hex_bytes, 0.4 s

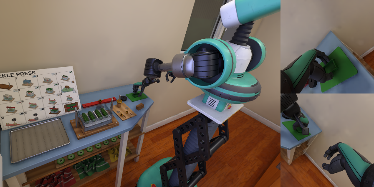R 339 565 1195, 0 100 0, -77 0 64, 18, tips 15 30 125, 24 63 125, 6 63 126, -10 40 66, -21 39 60. L 79 694 1125, -18 98 -12, 58 0 -81, 36, tips 15 -20 124, 24 -71 126, 6 -71 126, -10 -40 66, -22 -39 59. Base. Camera 718, 8 52 85, 99 -15 0

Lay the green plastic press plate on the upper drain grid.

800800800800800800D04800800800800800800800800800800800800800800800800800800800800800CF881A6DB7B97F38997DB8018727D78008017DD80A7FF7DA800800800
